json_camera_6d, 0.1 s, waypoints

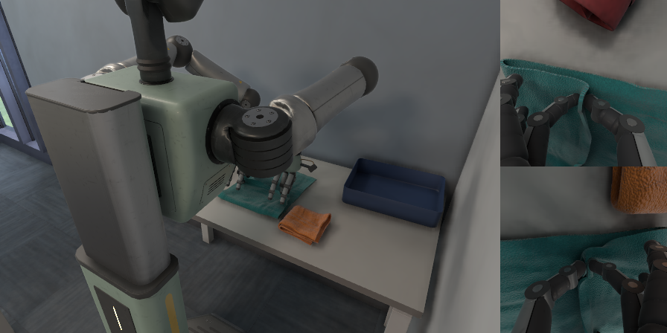R 131 89 1192, -10 93 36, -52 26 -82, 2, tips 0 -6 145, 23 81 144, 0 14 147, -23 81 144. L -21 46 1268, -10 93 35, 52 -26 82, 1, tips 0 8 144, 23 -81 143, 0 -10 148, -23 -81 144. Base. Camera 726, -1 -85 -52
{"right": {"position": [0.131, 0.089, 1.192], "rotation": [0.850, 0.269, -0.453, -0.516, 0.258, -0.817], "gripper": 0.002, "thumb": [0.000, -0.006, 0.145], "index": [0.023, 0.081, 0.144], "middle": [0.000, 0.014, 0.147], "ring": [-0.023, 0.081, 0.144]}, "left": {"position": [-0.021, 0.046, 1.268], "rotation": [-0.851, -0.260, 0.455, 0.516, -0.258, 0.817], "gripper": 0.001, "thumb": [0.000, 0.008, 0.144], "index": [0.023, -0.081, 0.143], "middle": [0.000, -0.010, 0.148], "ring": [-0.023, -0.081, 0.144]}, "base": [0.000, 0.000, 0.000]}

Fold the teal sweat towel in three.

{"right": {"position": [0.133, 0.087, 1.194], "rotation": [0.850, 0.269, -0.452, -0.516, 0.262, -0.815], "gripper": 0.009, "thumb": [0.000, -0.019, 0.144], "index": [0.023, 0.097, 0.134], "middle": [0.000, 0.017, 0.145], "ring": [-0.023, 0.095, 0.135]}, "left": {"position": [-0.019, 0.044, 1.270], "rotation": [-0.852, -0.261, 0.455, 0.515, -0.261, 0.816], "gripper": 0.008, "thumb": [0.000, 0.020, 0.144], "index": [0.023, -0.096, 0.134], "middle": [0.000, -0.016, 0.145], "ring": [-0.023, -0.094, 0.136]}, "base": [-0.001, 0.000, 0.000]}
